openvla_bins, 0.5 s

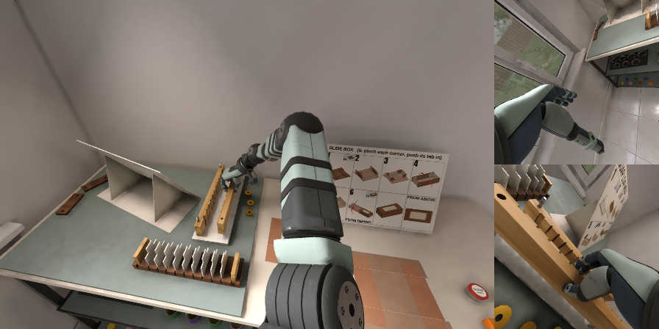R -63 98 829, -1 79 62, -99 -11 13, 17, tips 12 23 104, 20 52 105, 4 52 105, -9 36 47. L -463 404 35, 0 79 61, 72 42 -55, 81, tips 13 10 103, 18 -89 104, 3 -89 105, -11 -90 102. Base. Head -61 38. Camera 693, 0 -79 -61

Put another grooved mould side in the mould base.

128 136 133 128 128 128 5 128 128 128 127 127 128 128 128 128 128 128 128 128 128 128 128 128 128 255 128 128 128 128 128 128 128 128 128 128 128 128 128 128 128 128 128
